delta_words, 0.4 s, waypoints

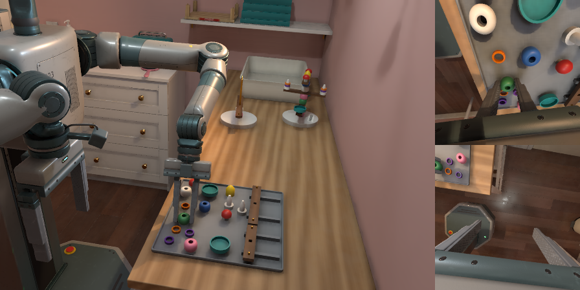R -263 472 531, 0 100 0, -16 0 -99, 128. L -61 675 821, -4 91 -42, 100 0 -8, 35. Base. Camera 698, 2 47 88, 100 -5 0

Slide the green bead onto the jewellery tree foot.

R right 0 tipaway 0 L right 11 up 32 away 42 tipaway 0 close 15 B500500500
